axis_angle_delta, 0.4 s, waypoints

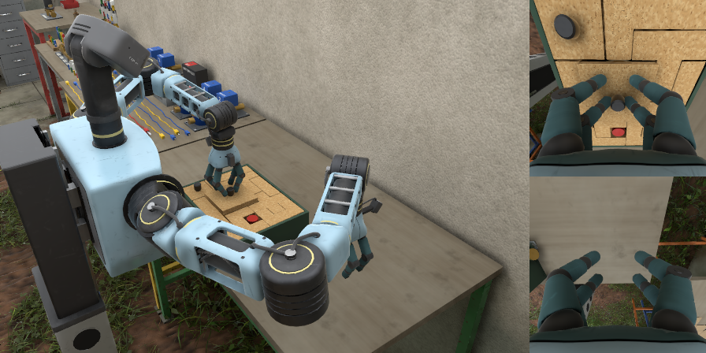R 402 -329 958, 0 0 -100, -1 -100 0, 44, tips 19 -31 131, 19 30 131, -19 30 131, -19 -31 131. L 371 131 916, 1 2 -100, 100 0 1, 29, tips 19 23 131, 19 -22 131, -19 -16 134, -19 17 134. Base. Camera -142 -898 1660, 45 72 -53, 84 -55 -3

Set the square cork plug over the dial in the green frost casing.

right position: 0.0 0.0 0.0; gripper: 4.5; index: 0.0 0.0 0.0; middle: 0.0 -0.1 0.0; ring: 0.0 0.0 0.0
left position: 0.0 0.0 0.7; gripper: 2.9; thumb: 0.0 0.0 0.0; index: 0.0 0.0 0.0; middle: 0.0 1.3 -0.4; ring: 0.0 -1.3 -0.4
base: 0.0 0.0 0.0
